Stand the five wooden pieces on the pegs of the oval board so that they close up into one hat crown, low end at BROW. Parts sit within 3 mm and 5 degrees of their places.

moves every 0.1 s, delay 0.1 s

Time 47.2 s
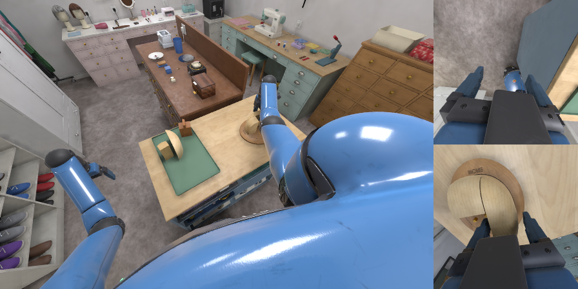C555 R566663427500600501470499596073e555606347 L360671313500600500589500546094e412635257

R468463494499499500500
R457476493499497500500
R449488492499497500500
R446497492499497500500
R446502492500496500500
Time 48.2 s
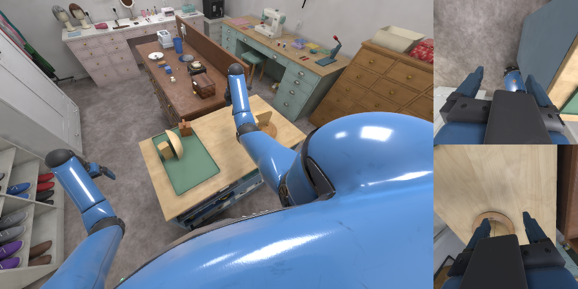C555 R518648418500600500460500592073e531613343 L360671313500600500589500546094e412635258

R448504484500495501500
R449503483500496500500
R450503481500496500500
R451502479499495500500
R451502477500495500500
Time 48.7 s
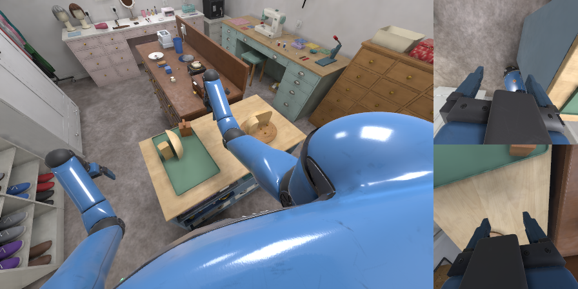C555 R490650409500600500452500588073e517615337 L360671313500600500589500546094e412635258

R452502475500496501500
R454502472500496501500
R455501471500496500500
R456501470500496500500
R456501468500496500500
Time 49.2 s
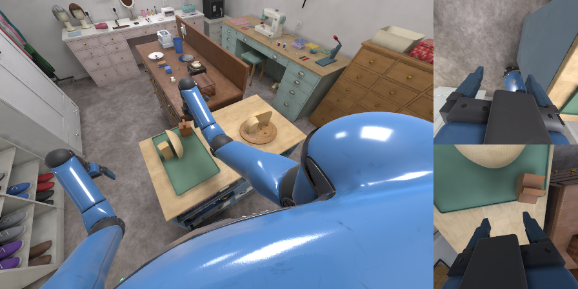C555 R464652394500600500445500584073e505617330 L360671313500600500589500546094e412635258

R457502467499496500500
R458502467499495501500
R458503466500495501500
R460505467500496500500
R463506469500497500500
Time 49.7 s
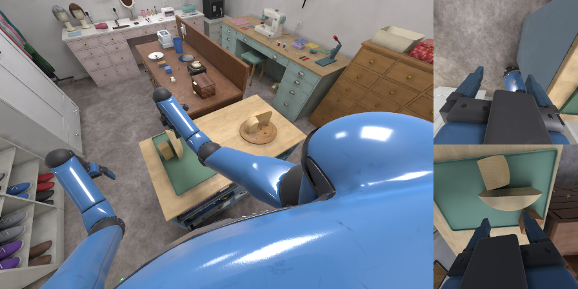C555 R440653376500600500438500579073e493617321 L360671313500600500589500546094e412635258

R470506474500498501500
R478506480
R487504488500499500500
R494502495
hold
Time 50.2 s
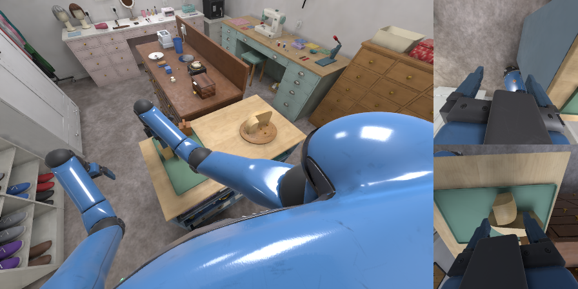C555 R426656364500600500435500576073e487615315 L360671313500600500589500546094e412635258

hold
R501499501
hold
hold
R501500501
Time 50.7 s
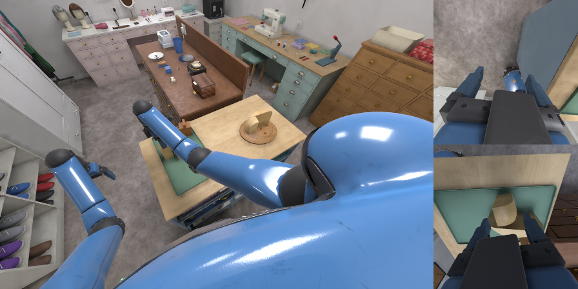C555 R425656364500600500435500576073e486615315 L360671313500600500589500546094e412635258

hold
R501499500
hold
hold
R499512499
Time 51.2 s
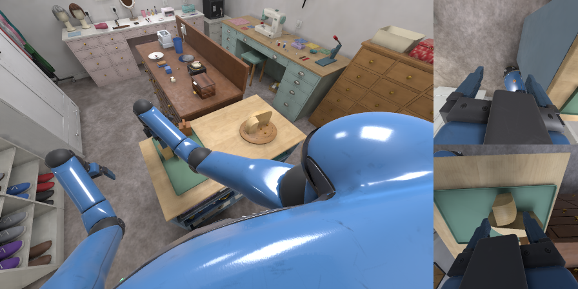C555 R425656364500600500435500576073e486615315 L360671313500600500589500546094e412635258

R499525499
R499531499
R500532500
R500532500500500500500
R500530500
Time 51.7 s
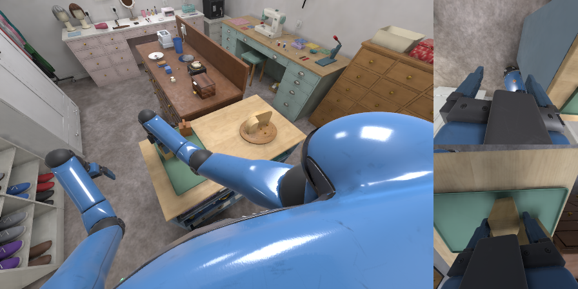C555 R425671364500600500435500576073e487617314 L360671313500600500589500546094e412635258

R500523500
R500516500
R500508500
hold
hold
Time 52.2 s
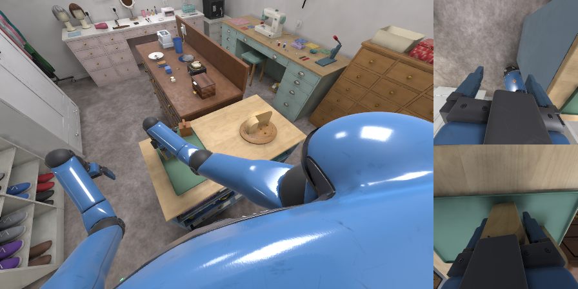C555 R425680364500600500435500576073e487617314 L360671313500600500589500546094e412635258

hold
hold
hold
R500500499
hold
hold
hold
R500499500500500500473
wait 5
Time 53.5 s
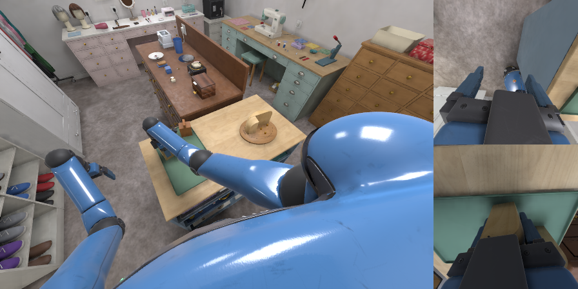C555 R425680363500600500435500576060e487617314 L360671313500600500589500546094e412635258

R500490500
R500471500
R499455502500501500500
R499447504500502500500
R500445508500503500500
